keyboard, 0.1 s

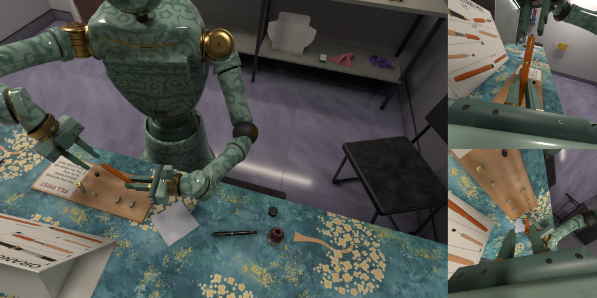R -347 599 421, 49 87 -6, 48 -21 85, 28. L -258 698 411, -99 9 9, 10 2 100, 13. Base. Camera 1563, 2 79 61, 100 -3 0

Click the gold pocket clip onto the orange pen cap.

R> a7 f3 k4 q10 j3 L> x12
